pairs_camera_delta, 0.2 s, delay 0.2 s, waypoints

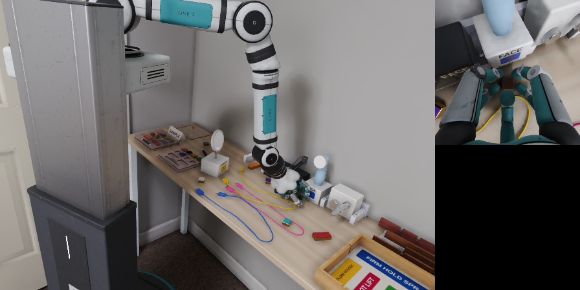R 296 190 1104, 56 64 53, -43 77 -47, 32, tips 0 -26 147, 25 -9 147, 15 19 146, 12 -17 93, -23 -7 146. Base. Camera 625, 9 -91 -42

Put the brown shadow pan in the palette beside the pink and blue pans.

position x=+0 y=+0 z=+0 grip=-2 thumb thumb_x=+0 thumb_y=+0 thumb_z=+0 index index_x=+0 index_y=+0 index_z=+0 middle middle_x=-4 middle_y=-5 middle_z=+0 ring ring_x=+0 ring_y=+0 ring_z=+1 little little_x=+6 little_y=+2 little_z=+0 | base forward=-1 left=+0 turn_left=+0.0
